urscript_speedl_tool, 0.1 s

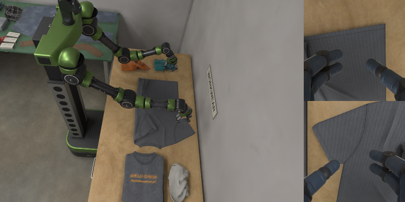R 379 1442 837, 0 100 0, -96 0 -27, 44, tips 0 -31 146, 12 30 147, -12 30 147. L 306 1443 1341, 0 100 0, 96 0 -27, 34, tips 0 26 145, 12 -25 146, -12 -25 147. Base. Camera 2432, 8 82 57, 99 -10 0

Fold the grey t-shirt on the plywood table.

speedl(in_tool([0.004, -0.011, 0.012, 0.00, 0.00, 0.00]), a=5) # right
rq_move(166) # right
set_thumb([0.000, 0.000, 0.000]) # right
set_index([0.000, 0.000, 0.000]) # right
set_middle([0.000, 0.000, 0.000]) # right
speedl(in_tool([0.003, 0.014, 0.011, 0.00, 0.00, 0.00]), a=5) # left
rq_move(186) # left
set_thumb([0.000, 0.000, 0.000]) # left
set_index([0.000, 0.000, 0.000]) # left
set_middle([0.000, 0.000, 0.000]) # left
set_base([0.161, 0.000, 0.02])
